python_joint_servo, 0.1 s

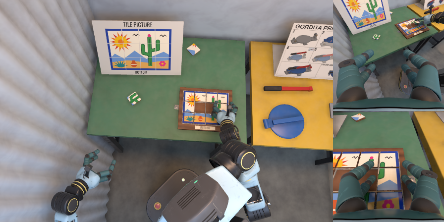R joints -52 -13 28 137 -13 -36 125, 253 -469 40, 54 -60 -59, -75 -67 0, 58, tips 19 -38 132, 19 37 131, -19 38 131, -19 -38 131. L joints 20 58 -14 129 98 -66 59, 413 115 265, 21 -79 -57, -97 -26 0, 61, tips 19 39 131, 19 -38 131, -19 -39 131, -19 39 131. Torso joints 767. Base. Camera 155 33 1368, 20 -20 -96, -70 -72 0
right.servo_j([-0.911, -0.229, 0.486, 2.400, -0.228, -0.635, 2.173])
right.gripper.move(0.058)
right.move_thumb(0.019, -0.038, 0.132)
right.move_index(0.019, 0.037, 0.131)
right.move_middle(-0.019, 0.038, 0.131)
right.move_ring(-0.019, -0.038, 0.131)
left.servo_j([0.344, 1.016, -0.243, 2.253, 1.708, -1.159, 1.036])
left.gripper.move(0.061)
left.move_thumb(0.019, 0.039, 0.131)
left.move_index(0.019, -0.038, 0.131)
left.move_middle(-0.019, -0.039, 0.131)
left.move_ring(-0.019, 0.039, 0.131)
torso.move(0.767)
base.move(0.000, 0.000, 0.000)

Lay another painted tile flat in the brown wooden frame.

right.servo_j([-0.910, -0.227, 0.487, 2.404, -0.226, -0.642, 2.172])
right.gripper.move(0.061)
right.move_index(0.019, 0.039, 0.131)
right.move_middle(-0.019, 0.039, 0.131)
right.move_ring(-0.019, -0.039, 0.131)
left.move_thumb(0.019, 0.039, 0.132)
left.move_middle(-0.019, -0.040, 0.131)
